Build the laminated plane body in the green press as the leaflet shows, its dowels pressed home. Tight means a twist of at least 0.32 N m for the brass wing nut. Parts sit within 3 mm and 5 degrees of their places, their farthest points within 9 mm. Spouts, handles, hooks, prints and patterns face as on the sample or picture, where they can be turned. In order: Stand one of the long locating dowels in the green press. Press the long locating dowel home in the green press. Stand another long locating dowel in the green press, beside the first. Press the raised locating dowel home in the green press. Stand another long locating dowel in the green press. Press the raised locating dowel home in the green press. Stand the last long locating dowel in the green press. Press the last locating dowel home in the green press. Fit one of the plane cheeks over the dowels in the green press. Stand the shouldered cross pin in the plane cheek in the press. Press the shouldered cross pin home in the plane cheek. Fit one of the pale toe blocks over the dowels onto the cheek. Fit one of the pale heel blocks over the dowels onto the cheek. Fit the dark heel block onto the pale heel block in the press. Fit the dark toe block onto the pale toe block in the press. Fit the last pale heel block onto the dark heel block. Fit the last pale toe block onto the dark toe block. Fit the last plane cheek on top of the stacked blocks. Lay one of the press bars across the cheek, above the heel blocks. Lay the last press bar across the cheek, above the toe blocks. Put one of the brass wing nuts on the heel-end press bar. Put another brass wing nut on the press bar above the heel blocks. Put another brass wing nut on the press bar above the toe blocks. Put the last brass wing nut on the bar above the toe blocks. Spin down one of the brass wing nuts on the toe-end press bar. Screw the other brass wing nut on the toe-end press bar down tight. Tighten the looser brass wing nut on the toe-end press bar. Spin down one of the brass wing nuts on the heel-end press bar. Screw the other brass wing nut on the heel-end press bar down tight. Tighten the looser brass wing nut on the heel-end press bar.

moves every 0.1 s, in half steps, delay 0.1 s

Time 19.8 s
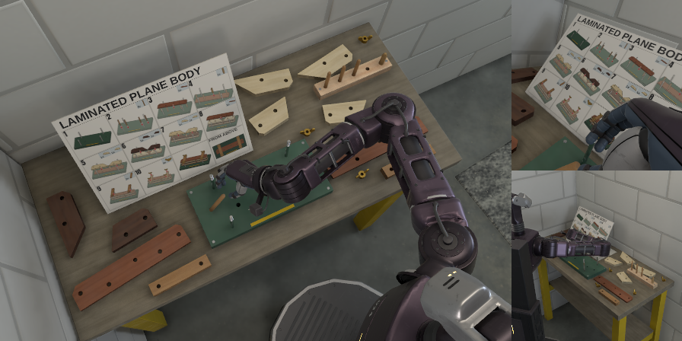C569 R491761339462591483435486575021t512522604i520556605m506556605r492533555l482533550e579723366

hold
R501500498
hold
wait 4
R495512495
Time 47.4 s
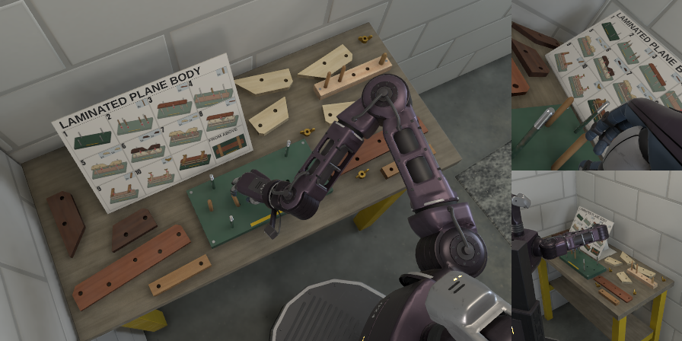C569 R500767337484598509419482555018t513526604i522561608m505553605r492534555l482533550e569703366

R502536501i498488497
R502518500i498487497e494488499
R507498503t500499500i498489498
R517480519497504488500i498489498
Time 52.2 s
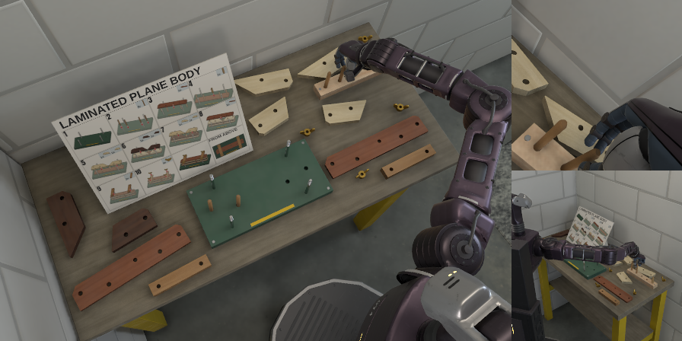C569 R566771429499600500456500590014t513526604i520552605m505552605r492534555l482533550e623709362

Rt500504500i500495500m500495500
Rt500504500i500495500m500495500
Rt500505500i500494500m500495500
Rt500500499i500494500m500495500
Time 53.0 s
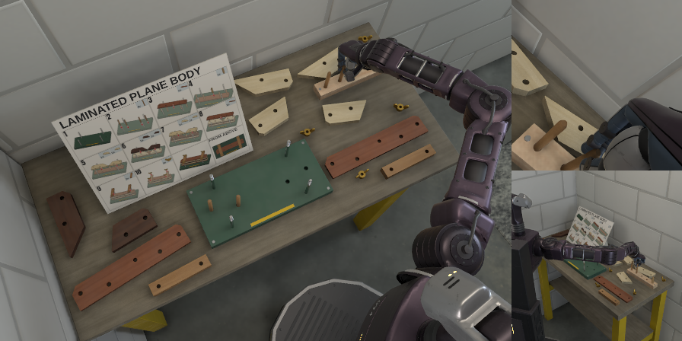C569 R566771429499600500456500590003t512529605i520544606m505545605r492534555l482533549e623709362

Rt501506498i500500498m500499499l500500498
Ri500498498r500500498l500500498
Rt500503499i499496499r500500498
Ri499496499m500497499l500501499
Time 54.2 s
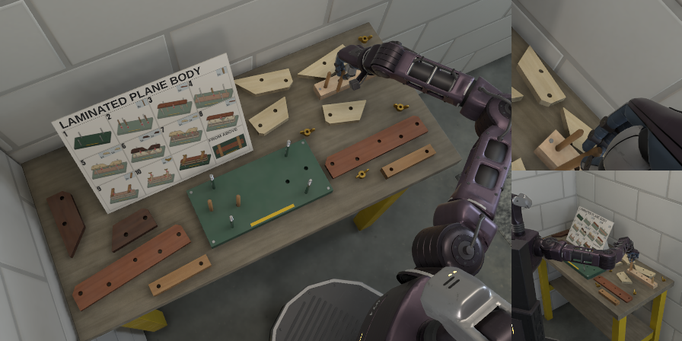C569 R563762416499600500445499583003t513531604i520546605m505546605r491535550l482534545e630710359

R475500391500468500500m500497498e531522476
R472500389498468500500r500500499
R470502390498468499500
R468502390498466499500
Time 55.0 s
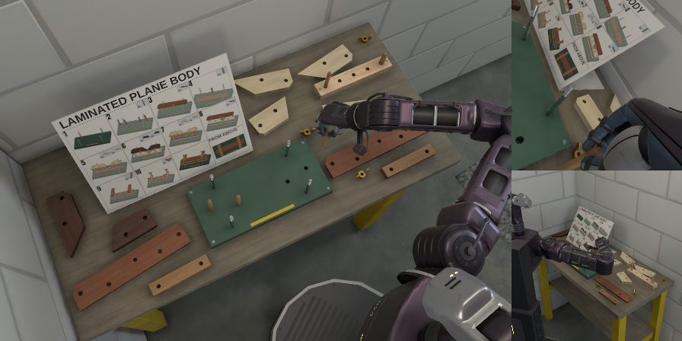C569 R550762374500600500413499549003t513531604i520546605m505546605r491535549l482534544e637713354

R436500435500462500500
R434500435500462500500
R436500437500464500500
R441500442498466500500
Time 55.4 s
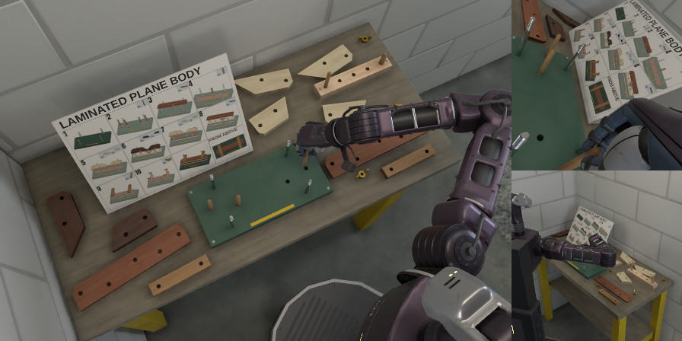C569 R536762361500600500403500524003t513531604i520546605m505546605r491535549l482534544e627709360

R455504455498472500500
R471510472500482500500
R486512485500492500500
R494508493
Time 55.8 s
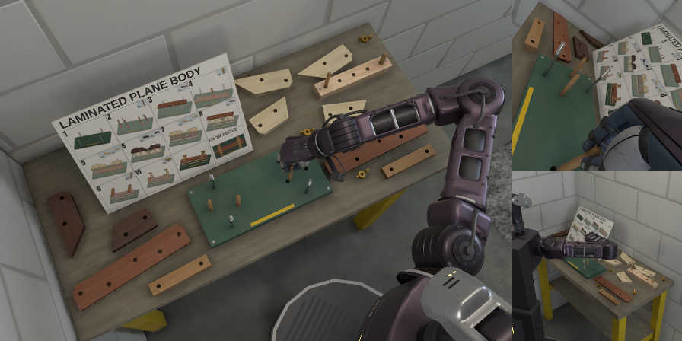C569 R528764353500600500400500507003t513531604i520546605m505546605r491535549l482534544e616706365

hold
hold
hold
R498508499
R496516499
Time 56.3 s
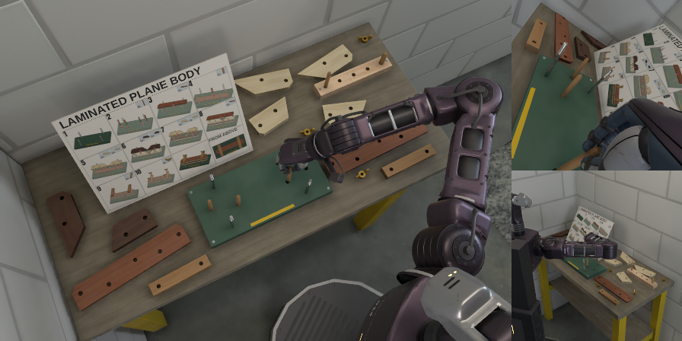C569 R528764353500600500400500507003t513531604i520546605m505546605r491535549l482534544e615706365

R498518499
R500514498
hold
hold
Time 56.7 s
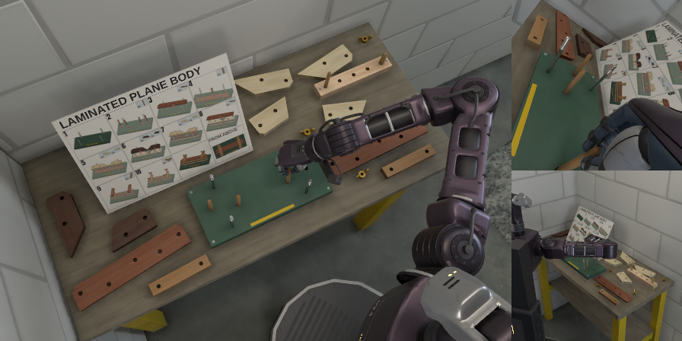C569 R528768353500600500400500507003t513531604i520546605m505546605r491535549l482534544e614706366

hold
R501502498501500506500
R505506497502500508500t499505499m500498500
R505504497501500506500t500502500i500499500m500499500
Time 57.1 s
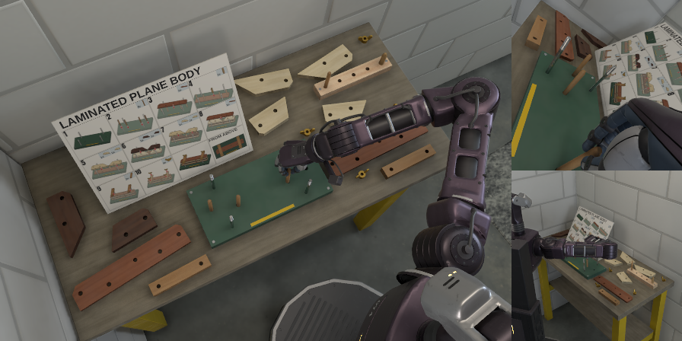C569 R528768353497600500400497507003t513531604i520546605m505546605r491535549l482534544e615706366

Rt500499500i500501500m500501500
Rt500497500i500503500m500503500
Rt500496500i500504500m500504500
hold
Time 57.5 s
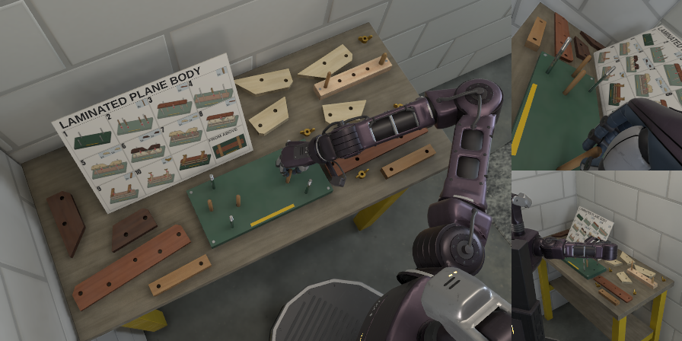C569 R528768353496600500400496507007t512529604i520548605m505548605r491535549l482534544e616707365

R500500498t500499500i500504500r500500501l500500501
Rt500499500i500502500m500502500r500500503l501498502
Rl501498503
Rr500500503l501498503
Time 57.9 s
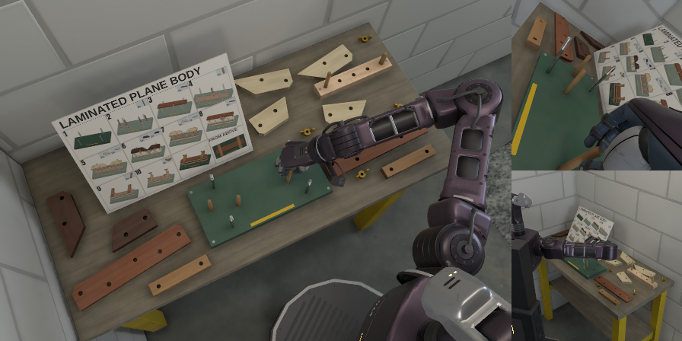C569 R528769353496600500400496507012t512527605i520552606m505551605r491535550l482533545e616707365

Rl500500501
Rr500500502l500500502
hold
Rr500500502
R500490498l500500501
R500474498
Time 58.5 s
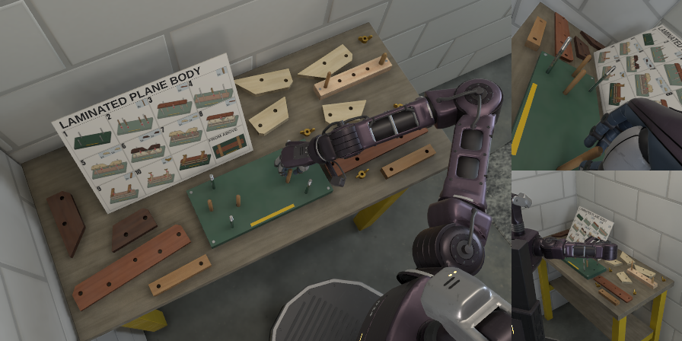C569 R528768353496600500400496507013t512527605i520552606m505552605r491535554l482532549e616707365

R500464498r500499501l500500501
R500464498
R504474499501500504500
R511488504500500508500
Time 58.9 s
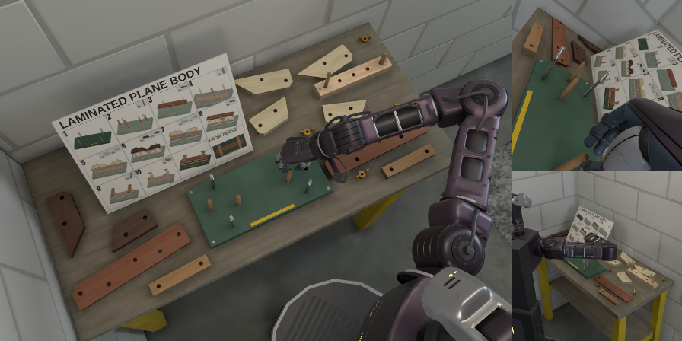C569 R529762353496600500400496507013t512527605i520552606m505552605r492534555l482532550e618706365

R516498507501500512500
R518504506501500512500
R511508504502500508500
R504516501501500504500
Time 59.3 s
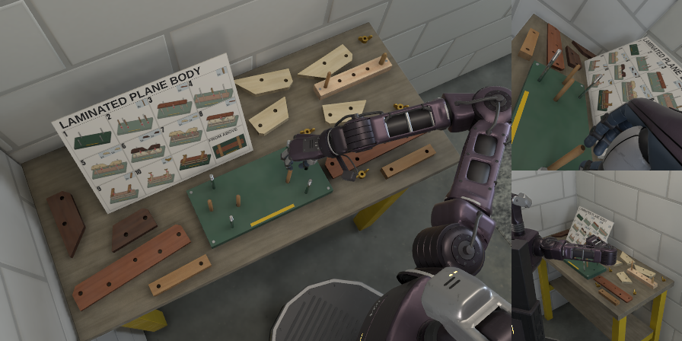C569 R532762355488599501401488507013t512527605i520552606m505552605r492534555l482532550e624708362

R498524500
R498530499
R498534500
R499534502i500501500
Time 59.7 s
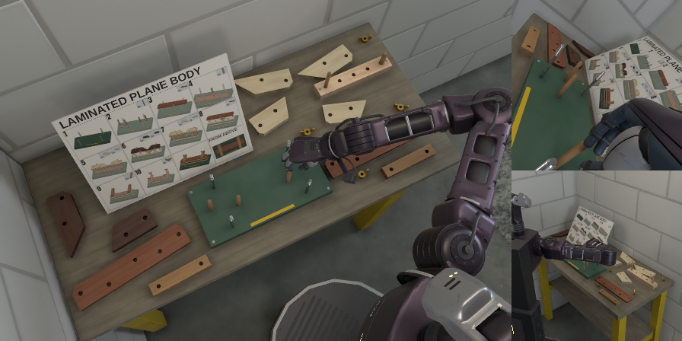C569 R531765355486599501401486507012t512527605i520551605m505552605r492534555l482532550e625709362

R500534502
R500526502i500503501
Ri500505502
Ri501507503
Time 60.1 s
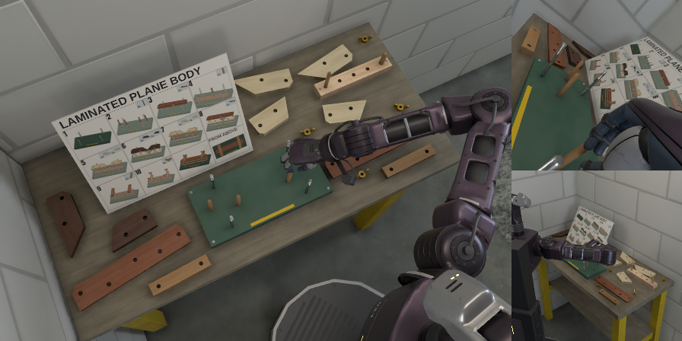C569 R531767355485599501401485507011t512527605i519548603m505552605r492534555l482532550e624709362

hold
R501520504i501508503
R500504502i501509504
R503486505501502494500t500498500i501512504m500503500
R508466527499510494500i501511502
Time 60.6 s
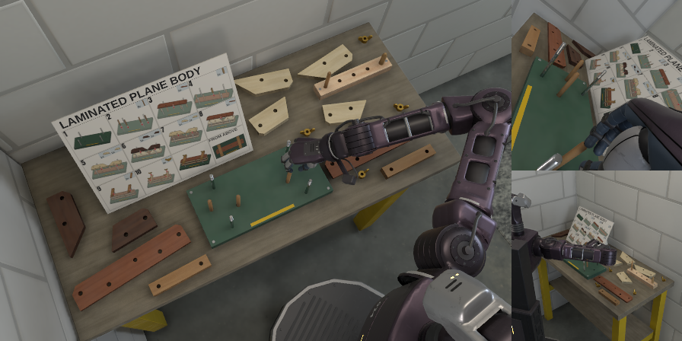C569 R532767355486599501401486507014t512526605i520554606m505552605r492534555l482532550e624709362

R516452550499518496500t500496500i500504500m500504500
R525456572501524496500i500498498
R531468587501530494500
R533484597499532494500i500497499
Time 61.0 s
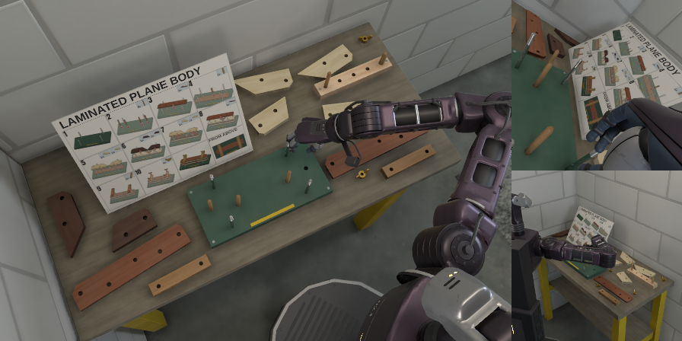C569 R536759367489599502403489520022t512523605i520559606m505556605r492534555l482532550e629709359

R532496601497534495500e510508491
R534504601499534494500
R534504601499534494500
R533506599499534494500
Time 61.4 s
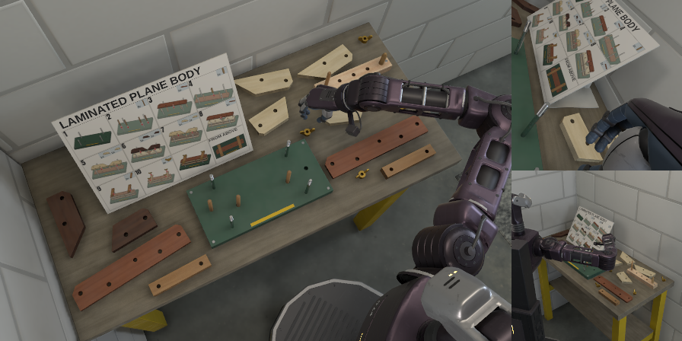C569 R543758387494600502410493543022t512522605i520557606m505556605r492534555l482532550e631710358

R534504601499534496500
R533504599499532496500
R533504597499532494500
R529504588499530494500
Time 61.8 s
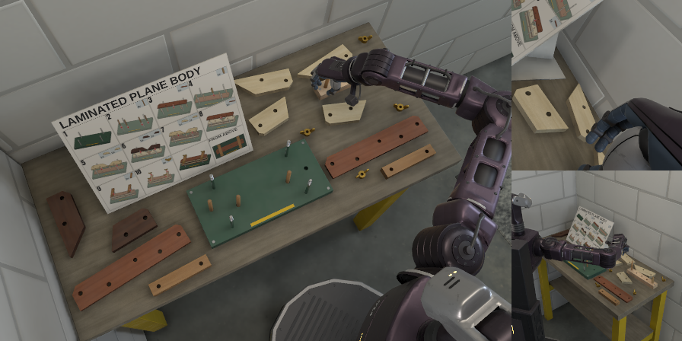C569 R551759411498600500424498565022t512522605i520557606m505556605r492534555l482532550e627708361

R524502575499526496500
R517502554501518498500
R510500535501512498500
R506498515
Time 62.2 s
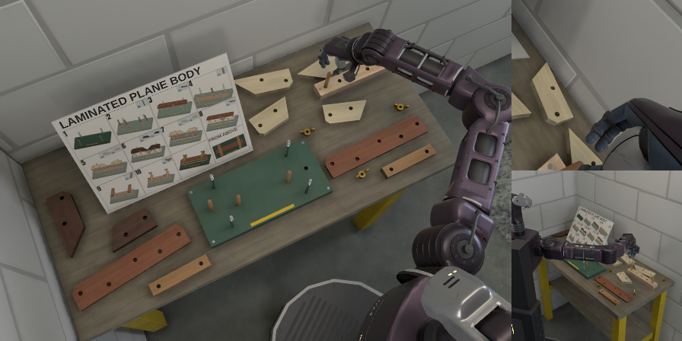C569 R555760422499600500433500574022t512522605i520557606m505556605r492534555l482532550e623707363

R501498504
hold
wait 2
R499494496
R500482498e500482500
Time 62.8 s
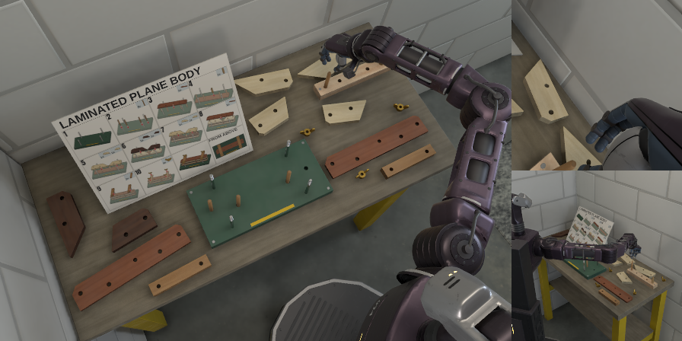C569 R556760424500600500434500575022t512522605i520557606m505556605r492534555l482532550e622707363

R500464498e498464500
R499454496e498452500
R499458496e498454500
R500470498e498466500
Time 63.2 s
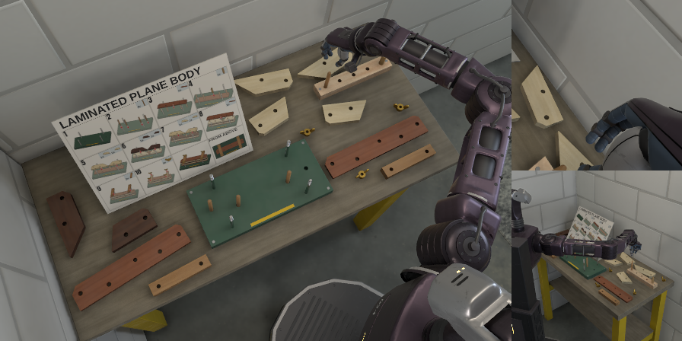C569 R556752424500600500434500575022t512522605i520557606m505556605r492534555l482532550e622701363

hold
hold
hold
hold
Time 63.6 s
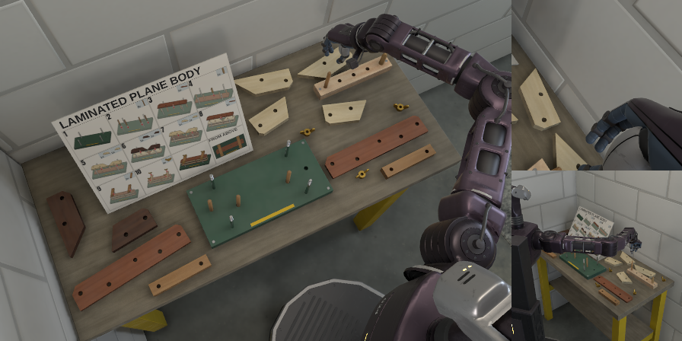C569 R556750424500600500434500575022t512522605i520557606m505556605r492534555l482532550e622697363

R499516496
R499538496
R500558498
R500564498500502500500
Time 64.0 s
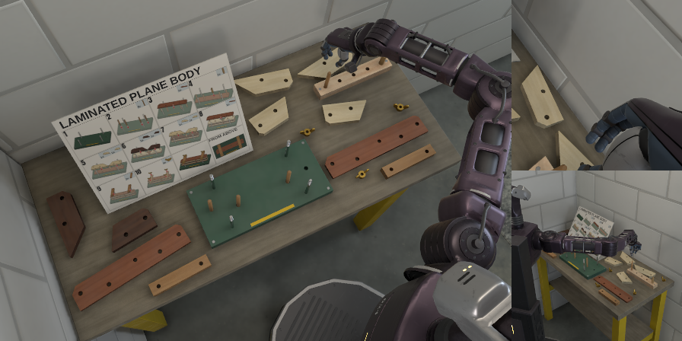C569 R556755424500600500434500575022t512522605i520557606m505556605r492534555l482532550e621697363

R499562496
R499556496
R499546496
R500534498
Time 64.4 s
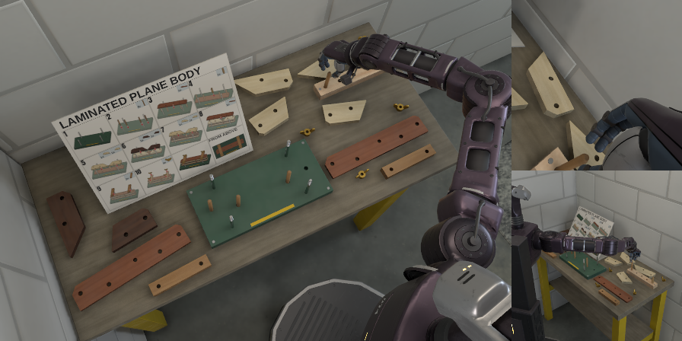C569 R556769424500600500435500576022t512522605i520557606m505556605r492534555l482532550e617699365

R500518498
hold
hold
Rt501505500i500494500m500495500
hold
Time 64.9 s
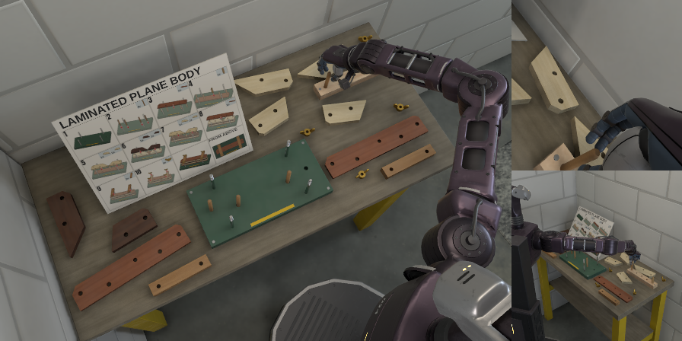C569 R556771424500600500435500576022t512522605i520557606m505556605r492534555l482532550e616699365

Rt500505500i500494500m500495500
Rt500505500i500494500m500495500
Rt500505500i500494500m500495500
Rt500505500i500494500m500495500
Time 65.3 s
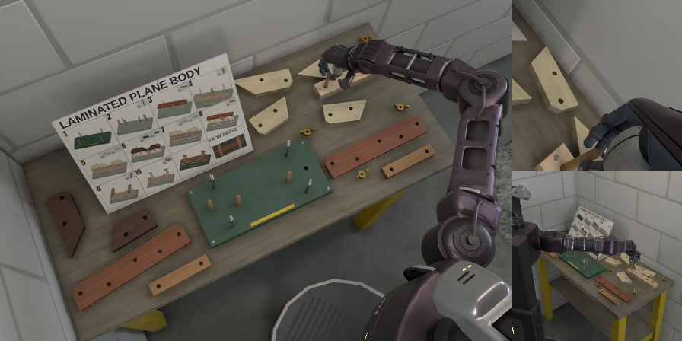C569 R556771424500600500435500576010t513528605i520550606m505551605r492534555l482532550e616699365

Rt500505500i499493500m500495500
Rt500502499i499497499m500499499
Rt501506497i499497498m500498498r500500499
Rt501509496i499497498m500497497r500500497l501501498
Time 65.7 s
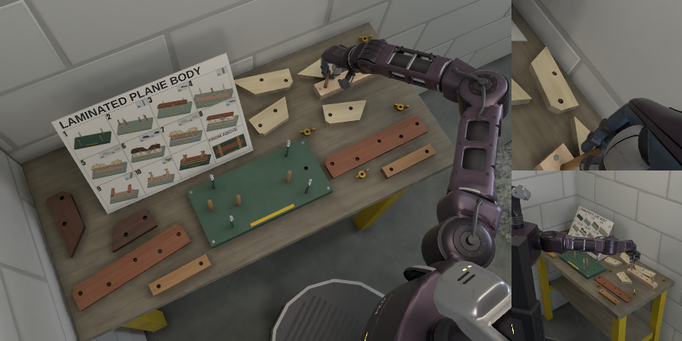C569 R556771424500600500435500576003t512530605i520545606m505547606r492534555l482532550e616699365

Rt501508498m500497499
Rt500505499i499497499
Rr500500498l500500498
Rr500500498
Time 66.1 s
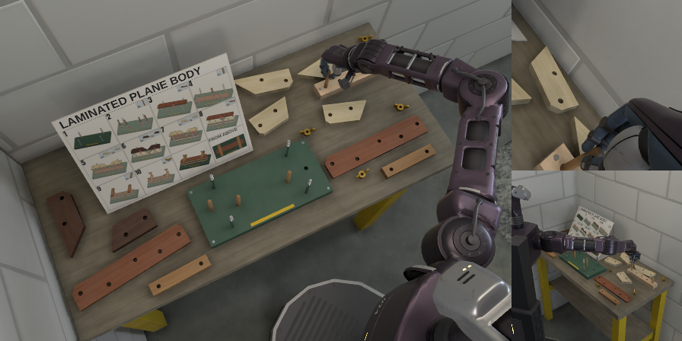C569 R556771424500600500435500576003t513531604i520545605m505547605r492534553l482533548e616699365

hold
hold
R499480496t501506498r500501499l500501499
R499462494500498500500
R495454477500494500500
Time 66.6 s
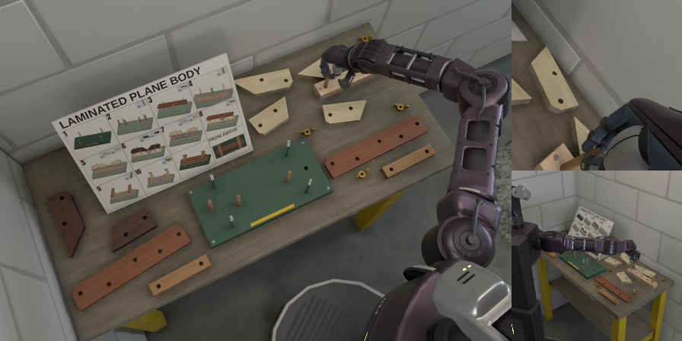C569 R556769424500600500435500576003t513531604i520545605m505547605r492534551l482533546e618699365

R489460453500490500500
R480472423500482500500
R477484401500476500500m500496498
R472494389500474500500t500507498r500500499
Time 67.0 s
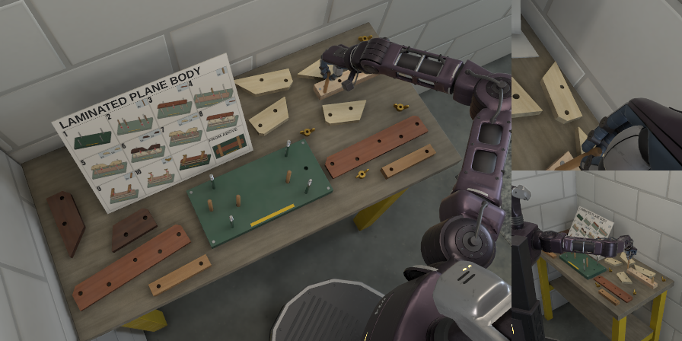C569 R554762415500600500429500571003t513531604i520545605m505547605r492535550l482534546e623698362

R472498387500474500500i499496499l500500499
R472502387498472500500r500501498
R472502387498472500500t501508498
R472502387498472500500
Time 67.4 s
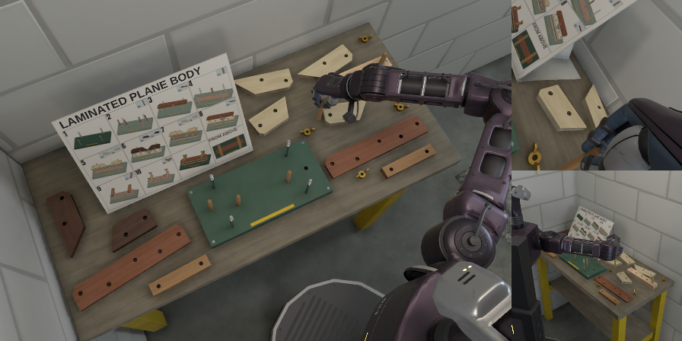C569 R548761393500600501417499556002t513531604i520545606m505547605r492535549l482534545e629699360

R472502387498472499500
R474500397498476499500
R478502413498478500500
R483508438500484500500
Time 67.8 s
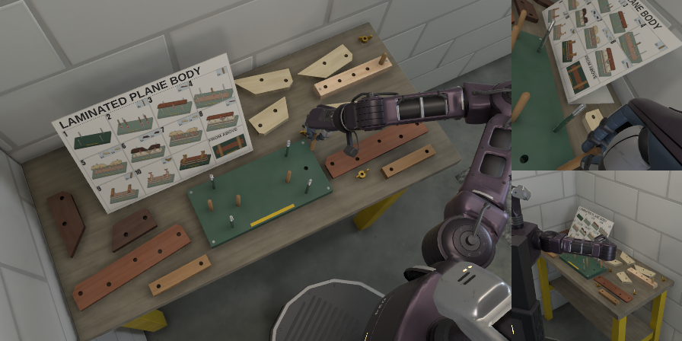C569 R543762371500600500408500540002t513531605i520545606m505547605r492536548l482534545e629698360

R489514462500490500500
R494512481
hold
hold
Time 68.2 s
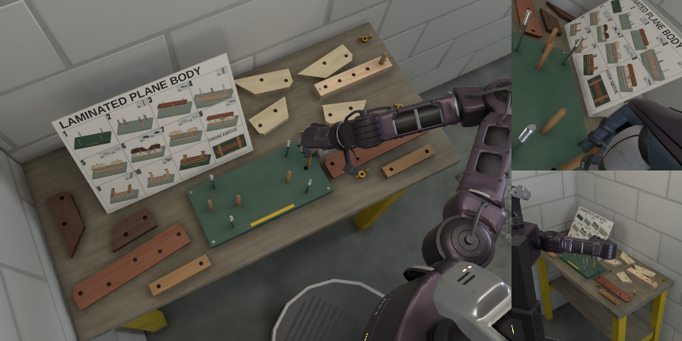C569 R541764362500600500405500533002t513531605i520545606m505547605r492536548l482534545e626699361

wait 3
R500500500
hold
R498500500
hold
hold
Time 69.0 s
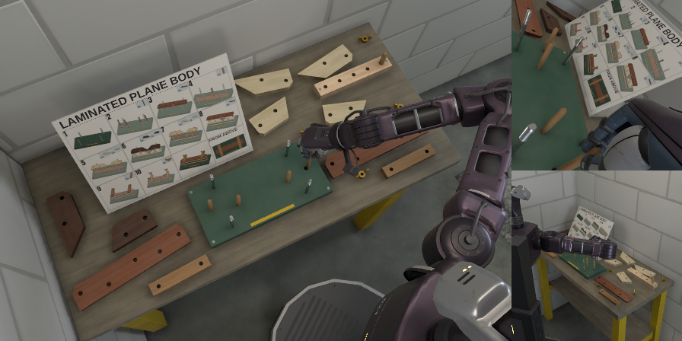C569 R541764363500600500405500533002t513531605i520545606m505547605r492536548l482534545e626699361

hold
R497508497
R495516497
R495518497
R498514499
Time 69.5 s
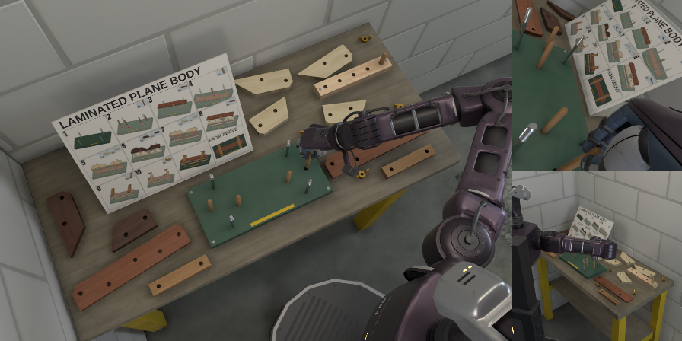C569 R540765363500600500405500533002t513532605i520545606m505547605r492536548l482534545e625699361

R500508498
hold
hold
hold
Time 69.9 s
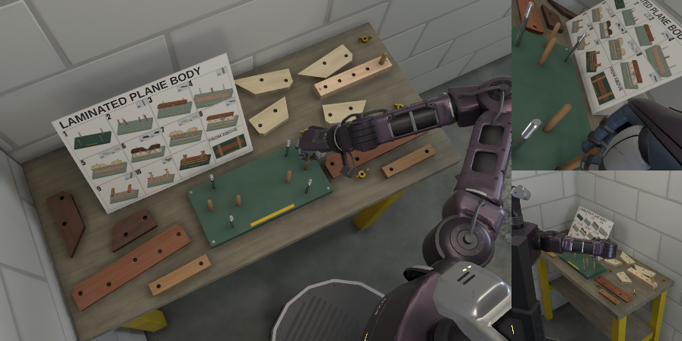C569 R540768363500600500405500533002t513532605i520545606m505547605r492536548l482534545e624699362

hold
R503502497501500504500
R507504494502500508500t500506498i500498499l500501499
R505504495t500502500i500499500m500499500l500500499
Rt500499500i500501500m500501500l500500501
Rt500497500i500503500m500503500l500499501
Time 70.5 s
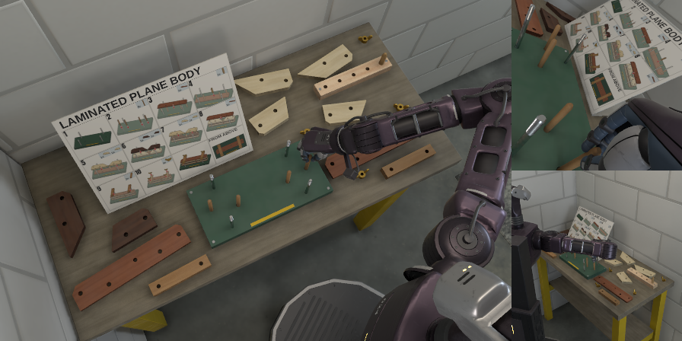C569 R541768362496600501406496533003t513531605i521546606m505547605r492536548l481535544e626699361

Rt500495500i500505500m500505500
Rt500495500i500507500m500506500r500500501l501499502
Rt500497500i499505500m500503500r500497503l501499502
Rt500499500r500498504l501499503
